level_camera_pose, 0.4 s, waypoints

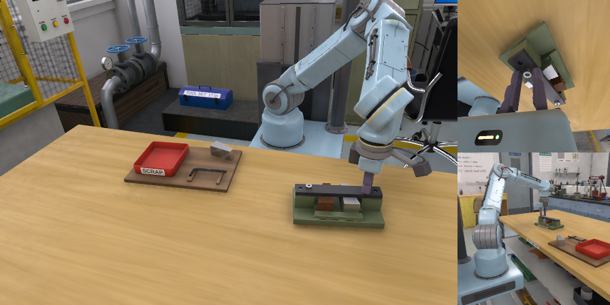R 265 468 573, 0 100 0, -49 0 -87, 20. Camera 549, -4 53 84, 100 7 0
R566617393500600500451500413020

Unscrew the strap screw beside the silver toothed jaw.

R566617394500600499407500464020
